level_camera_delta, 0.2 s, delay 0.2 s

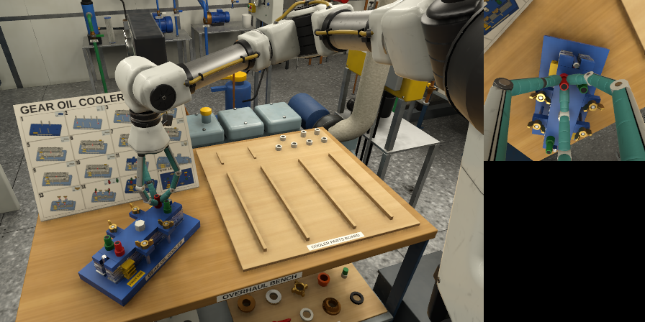R -197 530 619, -2 100 -2, 66 0 -75, 8, tips 0 -11 198, 9 5 199, -9 5 199. Base. Camera 1483, 0 56 83, 100 -1 0

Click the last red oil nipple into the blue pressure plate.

R501504500500500500492t500510497i486492494m514492494 B500500500
